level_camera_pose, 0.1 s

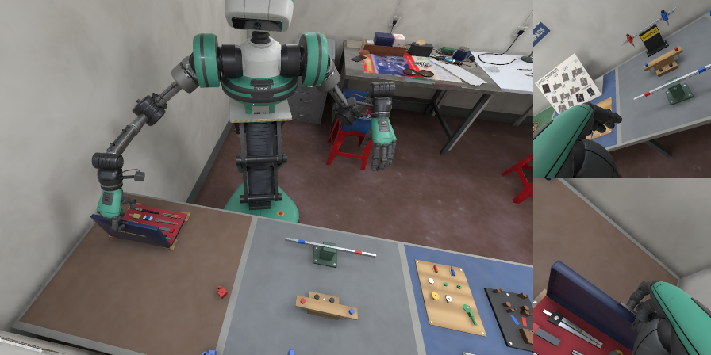R -467 726 452, 3 98 20, -20 20 -96, 35, tips 15 12 111, 15 82 112, 6 43 74, -10 40 66, -21 39 59. L 378 573 622, 0 100 -1, -10 1 100, 96, tips 15 12 123, 21 -106 124, 4 -106 125, -13 -107 122, -28 -104 102. Base. Camera 1659, 2 74 67, 100 -2 0
R383681363503598520480520404035t500500500i500500500m500500500r500500500l500500500 L595643406500600499490501600096t500500500i500500500m500500500r500500500l500500500 B500500500

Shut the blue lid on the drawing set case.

R385686373504598521480522404034i500499500 L594643406500600499490501600096
